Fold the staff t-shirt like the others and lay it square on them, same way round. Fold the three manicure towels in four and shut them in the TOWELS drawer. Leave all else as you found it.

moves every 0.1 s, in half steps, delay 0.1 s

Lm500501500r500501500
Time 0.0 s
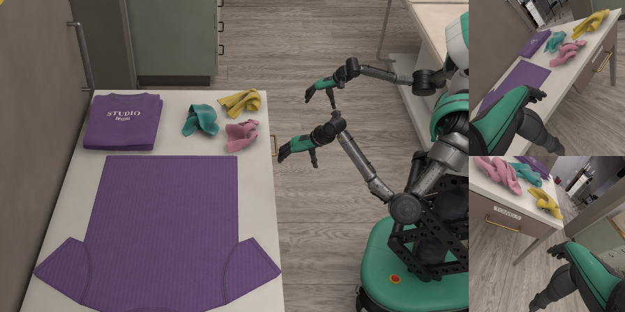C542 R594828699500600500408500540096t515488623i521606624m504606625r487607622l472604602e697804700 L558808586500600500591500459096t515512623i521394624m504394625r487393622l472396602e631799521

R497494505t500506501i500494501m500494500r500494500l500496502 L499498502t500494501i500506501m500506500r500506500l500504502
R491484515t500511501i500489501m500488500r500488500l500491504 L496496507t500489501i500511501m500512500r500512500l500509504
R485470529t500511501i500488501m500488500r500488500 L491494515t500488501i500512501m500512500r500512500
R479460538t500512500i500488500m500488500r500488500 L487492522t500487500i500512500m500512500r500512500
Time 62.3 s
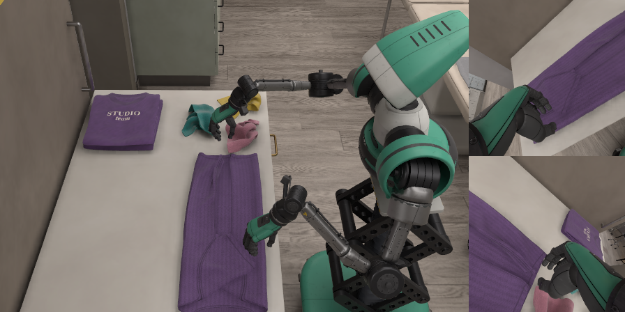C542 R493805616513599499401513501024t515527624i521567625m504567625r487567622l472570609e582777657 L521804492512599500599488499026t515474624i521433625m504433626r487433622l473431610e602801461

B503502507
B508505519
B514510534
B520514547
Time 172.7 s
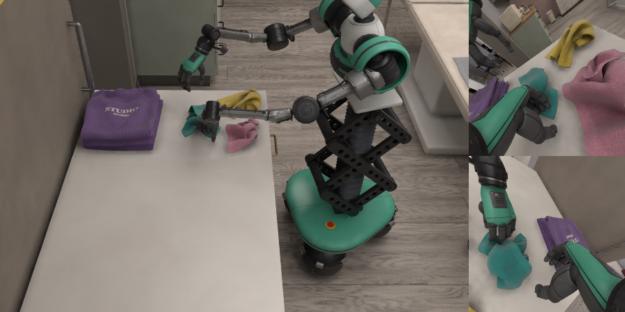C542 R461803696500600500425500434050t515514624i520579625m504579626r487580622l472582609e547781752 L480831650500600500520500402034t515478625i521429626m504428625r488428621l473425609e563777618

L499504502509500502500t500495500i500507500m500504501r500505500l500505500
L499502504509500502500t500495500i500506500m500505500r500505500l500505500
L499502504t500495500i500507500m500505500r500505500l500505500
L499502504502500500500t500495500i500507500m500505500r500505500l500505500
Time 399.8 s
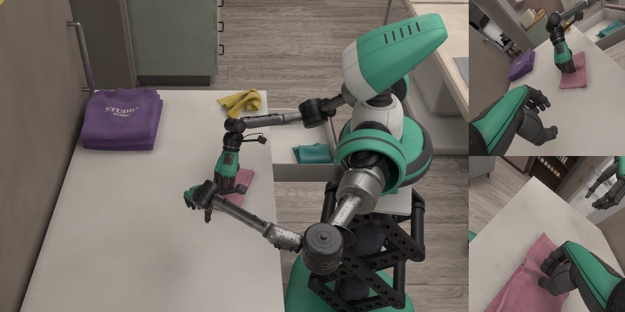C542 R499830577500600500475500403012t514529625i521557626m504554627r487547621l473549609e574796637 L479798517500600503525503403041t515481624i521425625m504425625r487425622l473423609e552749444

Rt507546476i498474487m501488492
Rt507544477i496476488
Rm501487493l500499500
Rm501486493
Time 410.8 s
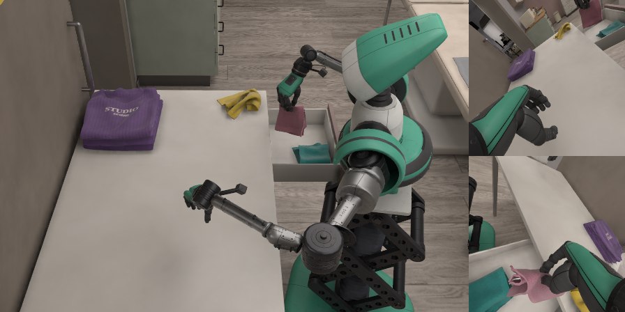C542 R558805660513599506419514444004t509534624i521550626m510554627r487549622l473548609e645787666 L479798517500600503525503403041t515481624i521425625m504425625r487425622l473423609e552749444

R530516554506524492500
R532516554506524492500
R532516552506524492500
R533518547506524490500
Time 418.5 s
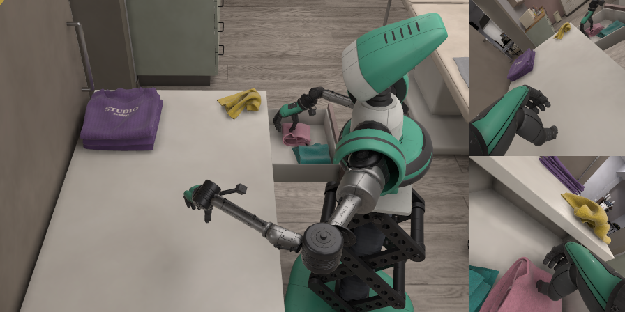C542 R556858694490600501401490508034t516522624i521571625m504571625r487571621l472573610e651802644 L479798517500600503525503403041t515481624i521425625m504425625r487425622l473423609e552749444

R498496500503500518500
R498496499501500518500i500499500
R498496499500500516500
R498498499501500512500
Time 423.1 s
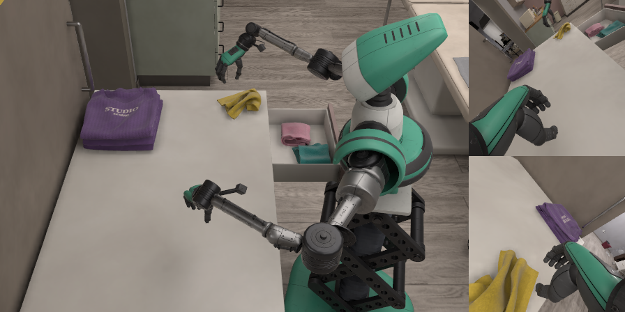C542 R498804709495600497411494455045t515516624i521576626m504576626r487577622l472579610e585767674 L479798517500600503525503403041t515481624i521425625m504425625r487425622l473423609e552749444

R499510447494486508500
R499512449494486508500
R497516449494484508500
R498518451494484510500
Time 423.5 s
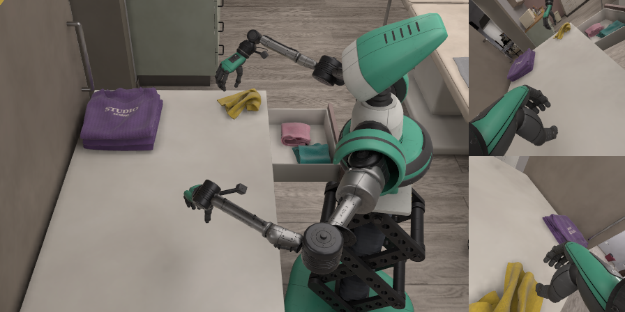C542 R498806698489599493417487446045t515516624i521576626m504576626r487577622l472579610e591774673 L479798517500600503525503403041t515481624i521425625m504425625r487425622l473423609e552749444

R498518451494486510500
R500520452492486508500
R500522452492484508500
R501528454492484508500
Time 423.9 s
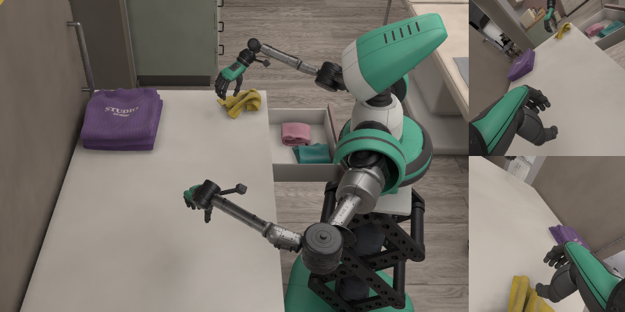C542 R497810687484598487424479438045t515516624i521576626m504576626r487577622l472579610e593779671 L479798517500600503525503403041t515481624i521425625m504425625r487425622l473423609e552749444

R499536457492484508500
R499542465492486508500
R498544478493490506500
R499542490497494503500
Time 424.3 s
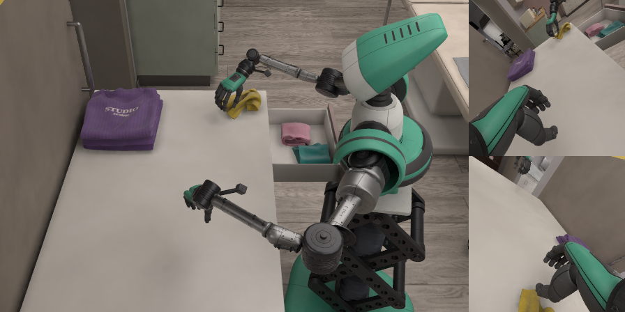C542 R497818678480596479434471431045t515516624i521576626m504576626r487577622l472579610e593784668 L479798517500600503525503403041t515481624i521425625m504425625r487425622l473423609e552749444

R499534496
R498520499
hold
hold
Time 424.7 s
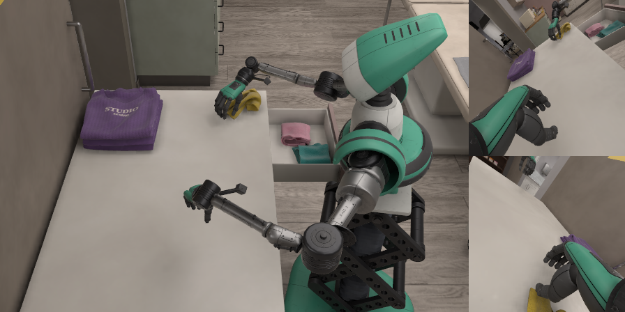C542 R496825677479595477436469430045t515516624i521576626m504576626r487577622l472579610e591785666 L479798517500600503525503403041t515481624i521425625m504425625r487425622l473423609e552749444

hold
R503502503
R508508508
R509510510
R506508507
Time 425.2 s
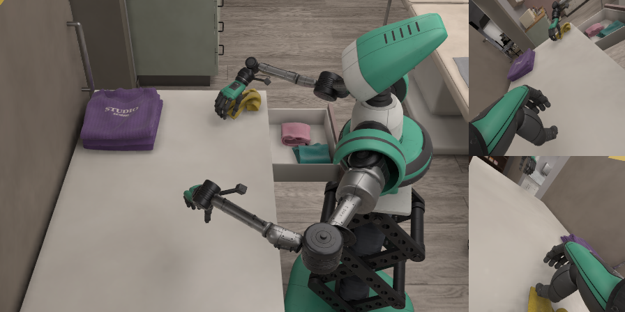C542 R497826677479595478436469430045t515516624i521576626m504576626r487577622l472579610e591785666 L479798517500600503525503403041t515481624i521425625m504425625r487425622l473423609e552749444

R500504502
hold
R500502498
R500504498
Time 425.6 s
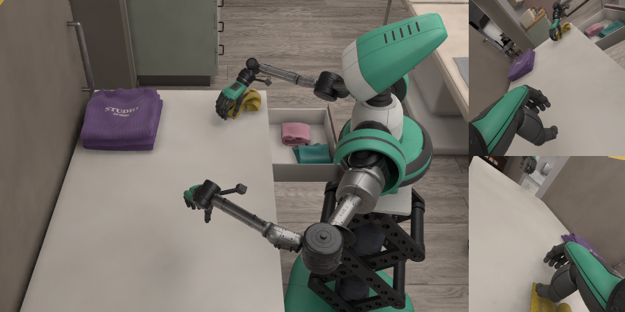C542 R498827678479595478436469430045t515516624i521576626m504576626r487577622l472579610e591785666 L479798517500600503525503403041t515481624i521425625m504425625r487425622l473423609e552749444

R500504498
R500504500
R500504500
hold
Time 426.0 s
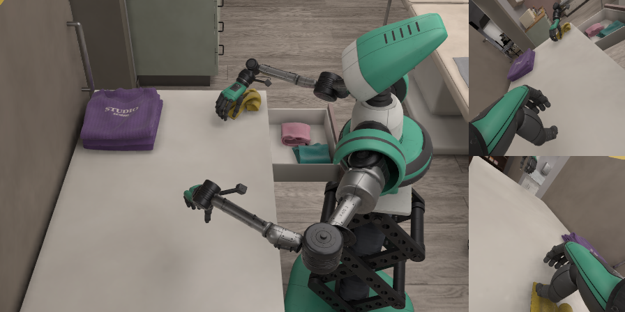C542 R497828678479595478436469430045t515517624i521576626m504576626r487577622l472579610e591786666 L479798517500600503525503403041t515481624i521425625m504425625r487425622l473423609e552749444

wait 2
R501504496
R504502491
R507502486t500500501
R511502479
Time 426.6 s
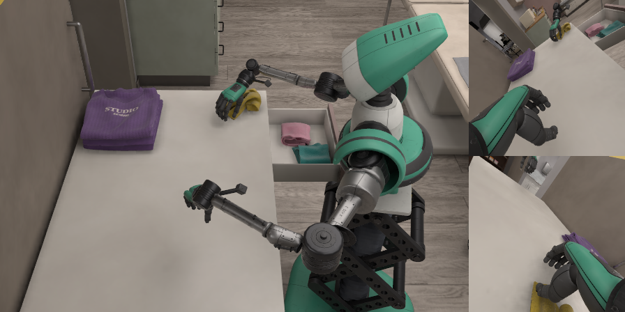C542 R498828677479595478436469430044t514517624i521576626m504576626r487577622l472579610e592786666 L479798517500600503525503403041t515481624i521425625m504425625r487425622l473423609e552749444

R514502474
R515502469t502499500
R514500467
R512500466
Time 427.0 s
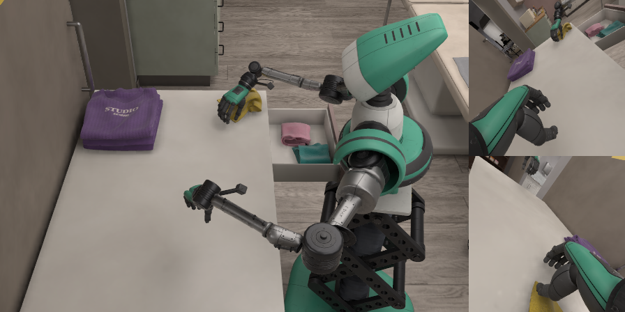C542 R500828672479595478436470430044t514518625i521576626m504576626r487577622l472579610e597789666 L479798517500600503525503403041t515481624i521425625m504425625r487425622l473423609e552749444

R509500463t502499500
R506498459
R502498458
R500498459
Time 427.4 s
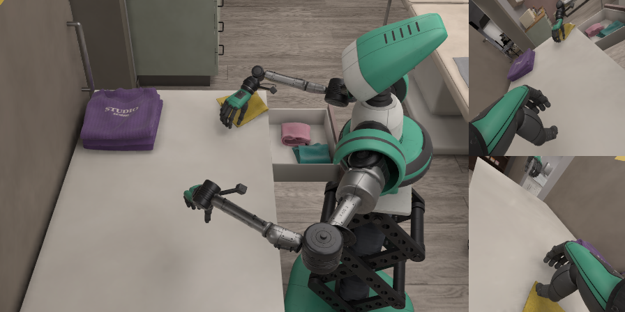C542 R502828664479595478436470429045t515517625i521576626m504576626r487577622l472579610e602792665 L479798517500600503525503403041t515481624i521425625m504425625r487425622l473423609e552749444

R496496460
R493496458
R492496461
R492496469t499500500
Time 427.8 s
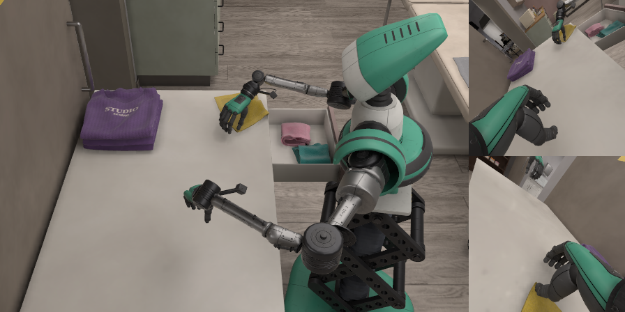C542 R501827655479595478436470430045t516516625i521576626m504576626r487577622l472579610e604794663 L479798517500600503525503403041t515481624i521425625m504425625r487425622l473423609e552749444

R495496479
R498498490
hold
hold
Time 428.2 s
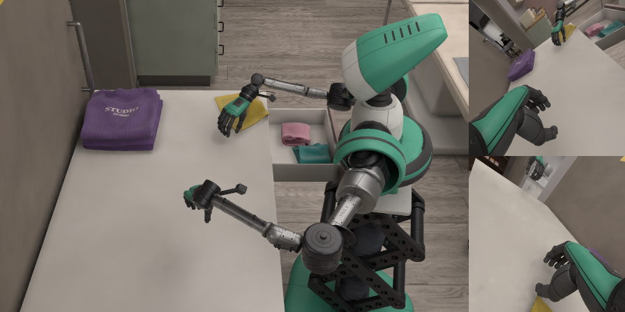C542 R500827650479595478436470429045t515517625i521576626m504576626r487577622l472579610e604795662 L479798517500600503525503403041t515481624i521425625m504425625r487425622l473423609e552749444

R501496504
R500492508
R502490516498502500500
R503492520
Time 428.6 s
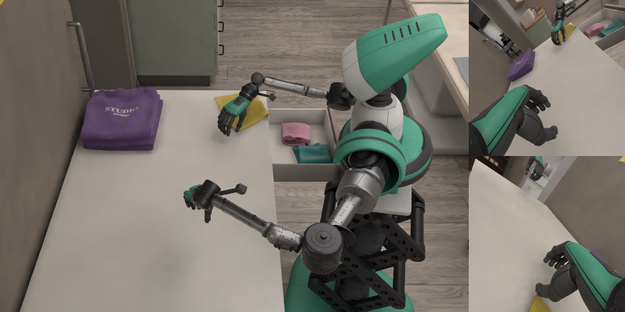C542 R500826651479595477436469430045t515517625i521576626m504576626r487577622l472579610e604795663 L479798517500600503525503403041t515481624i521425625m504425625r487425622l473423609e552749444

R502498522
R501504520
R500506516
R499508513
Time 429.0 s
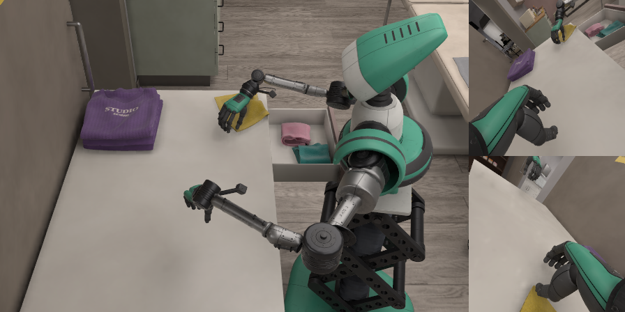C542 R501826656479595477435469430045t515517625i521576626m504576626r487577622l472579610e603794663 L479798517500600503525503403041t515481624i521425625m504425625r487425622l473423609e552749444

R500504506
hold
hold
R500502500
R500504500
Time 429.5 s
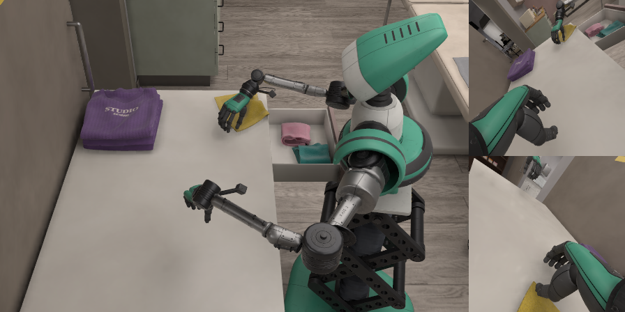C542 R500827657479595477435469430045t515517625i521576626m504576626r487577622l472579610e603794663 L479798517500600503525503403041t515481624i521425625m504425625r487425622l473423609e552749444

R500504498
R500504498
R500506498
R500506498
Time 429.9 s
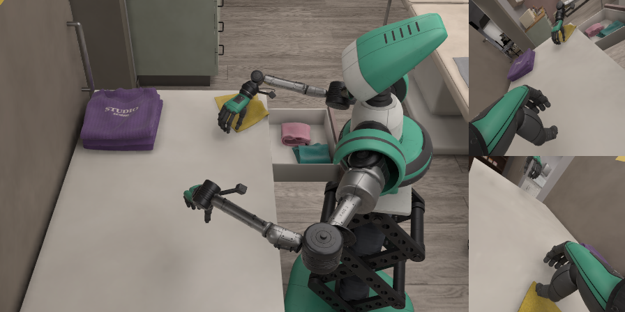C542 R500828657479595477435469430045t515516625i521576626m504576626r487577622l472579610e603794663 L479798517500600503525503403041t515481624i521425625m504425625r487425622l473423609e552749444

R500506498
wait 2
R496504493
R492504485
R487504474
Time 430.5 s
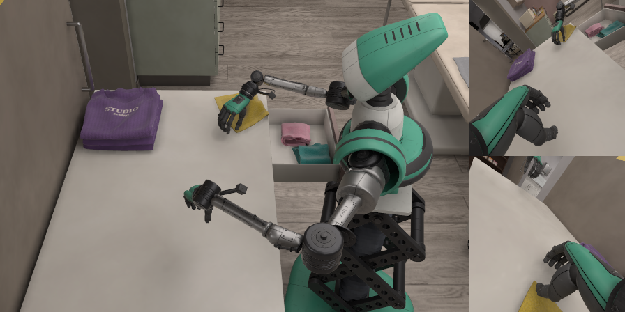C542 R500828656479595477435469430045t515517624i521576626m504576626r487577622l472579610e602794663 L479798517500600503525503403041t515481624i521425625m504425625r487425622l473423609e552749444

R483502465t501500500
R481500459
R481498457
R480496455
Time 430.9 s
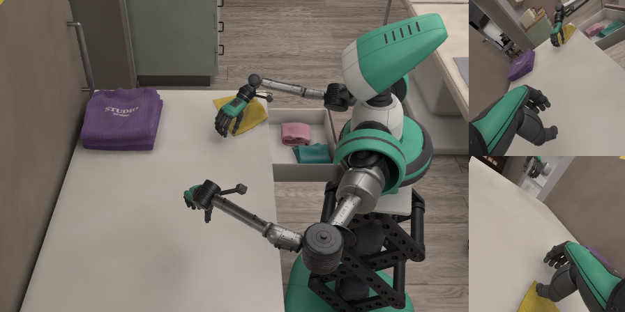C542 R497828650479595477435469430045t514517624i521576626m504576626r487577622l472579610e600795661 L479798517500600503525503403041t515481624i521425625m504425625r487425622l473423609e552749444

R479494458t501500500
R479496458t501500500
R479496460500500502500
R481498457
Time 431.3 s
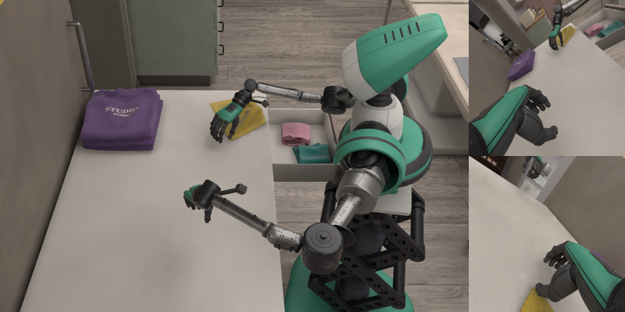C542 R493827641479595477435469430045t515517624i521576626m504576626r487577622l472579610e597796658 L479798517500600503525503403041t515481624i521425625m504425625r487425622l473423609e552749444

R481500457t499500500
R479502458
R479504458
R482504461
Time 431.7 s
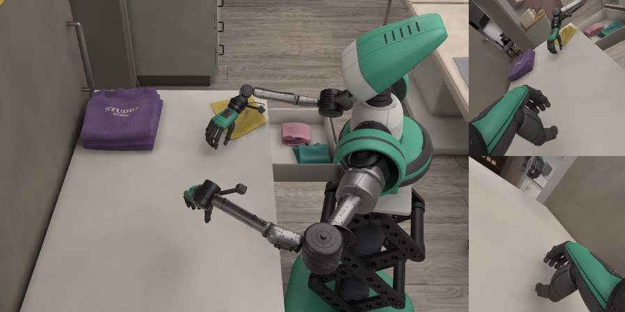C542 R488828632479595477435469430045t515517624i521576626m504576626r487577622l472579610e594798655 L479798517500600503525503403041t515481624i521425625m504425625r487425622l473423609e552749444

R486504469
R491504482
R496502491
hold
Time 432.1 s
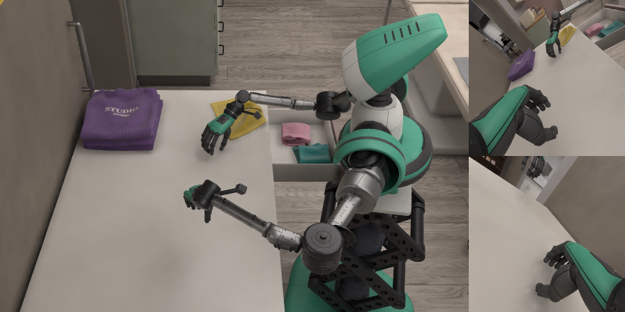C542 R485829626479595477435469430045t515517624i521576626m504576626r487577622l472579610e591798652 L479798517500600503525503403041t515481624i521425625m504425625r487425622l473423609e552749444

hold
Rt501500500
R501494504 L501498510
R502482510501500498500 L501498529
R503466518503502497500 L503496553
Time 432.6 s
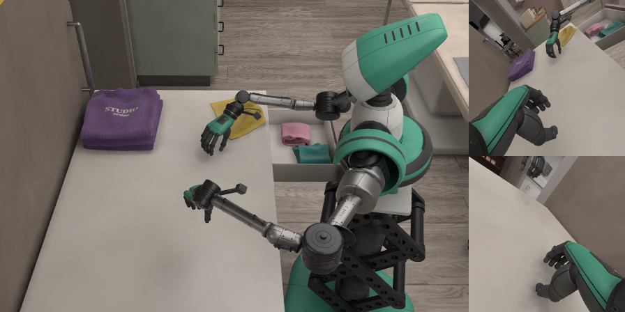C542 R485828625479595477435469430045t515517624i521576626m504576626r487577622l472579610e591798652 L479798518500600503525503403041t515481624i521425625m504425625r487425622l473423609e552749445

R503454526505504497500 L506496573
R504450532505506495500 L507494585
R505452536507508494500 L509494591
R504458540507508494500 L509494591
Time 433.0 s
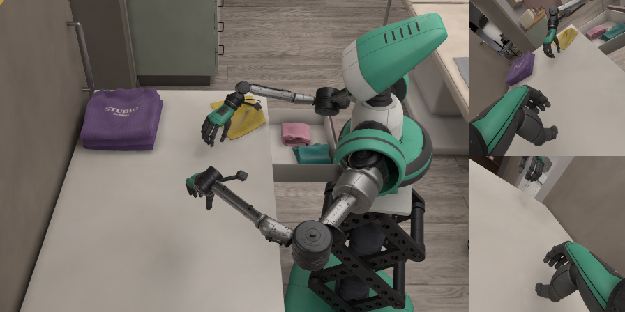C542 R486820630481596481433473431045t515517624i521576626m504576626r487577622l472579610e590795656 L480797532500600503525503403041t515481624i521425625m504425625r487425622l473423609e545752449

R505460542505508495500 L510494588
R506462546503510495500 L510496588e460506543
R507464550503510495500 L510496588e459502548
R508466554503510495500 L510494588
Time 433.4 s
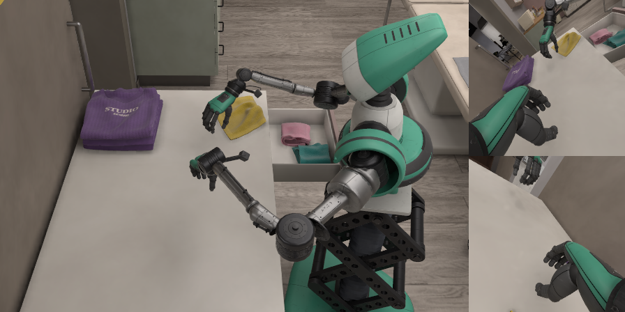C542 R487811639484598486427478435045t515517624i521576626m504576626r487577622l472579610e590791660 L482796551500600503525503403041t515481624i521425625m504425625r487425622l473423609e536755458

R506468556503510495500 L510494588
R506470556505510495500 L510494588
R506472556504510493500 L510494588502502501500
R506474556503510495500 L512496588
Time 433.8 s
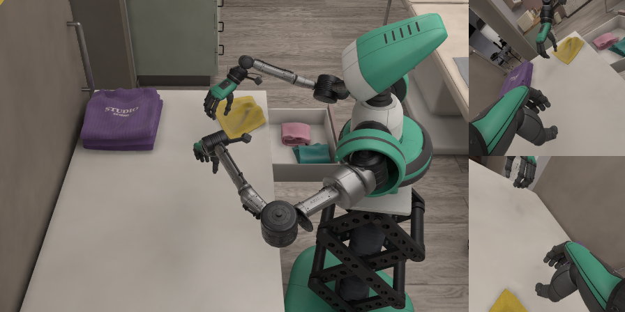C542 R488805651487599489422483440045t515517624i521576626m504576626r487577622l472579610e590786665 L485795570500600503525503403041t515481624i521425625m504425625r487425622l473423609e528756470

R506476556503510495500 L512496588e471498565
R506478556505510495500 L512496588
R504480555505510495500 L512496588
R503482553503510495500 L512500588
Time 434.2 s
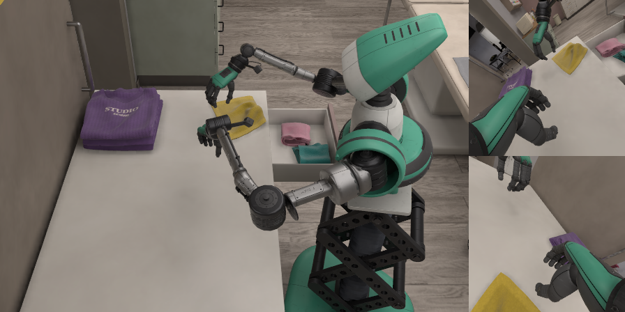C542 R490799664490599493417488446045t515517624i521576626m504576626r487577622l472579610e590782668 L487794588499600503525503403041t515481624i521425625m504425625r487425622l473423609e521756485

R503484553503510495500 L512500588
R503486551503508497500 L512500588
R500486549503508497500 L512498588498500500500e494490580
R500486549501510496500 L514498587e499486583
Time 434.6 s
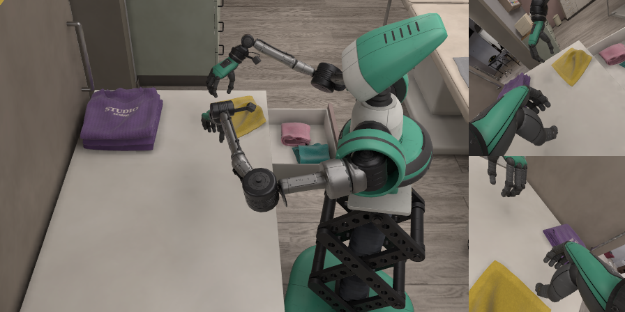C542 R490796675492600495413491451045t515517624i521576626m504576626r487577622l472579610e589778670 L489794607499600503525503403041t515481624i521425625m504425625r487425622l473423609e518757502

R500488549501510496500 L514498587e505490583
R501488551503510497500 L514500587e511492584
R500490549503510497500 L514500587
R500490549503510495500 L514500587
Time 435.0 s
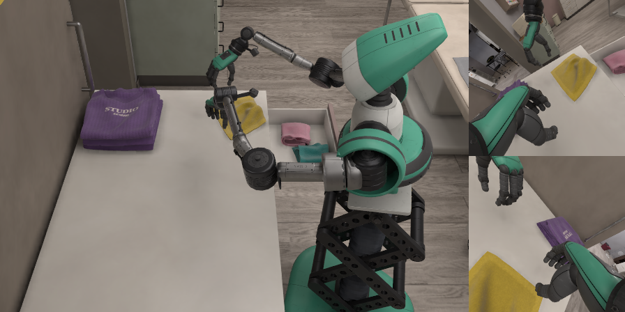C542 R490793686495600497410494458045t515517624i521576626m504576626r487577622l472579610e586773671 L492794626500600502525502403041t515481624i521425625m504425625r487425622l473423609e519754520

R498492550503510495500 L514500587500500500500e530480591
R499494544503508497500 L512500578e531468581
R498496533501506498500 L509496560e527466565
R499498519502504500500 L506496538e521480540
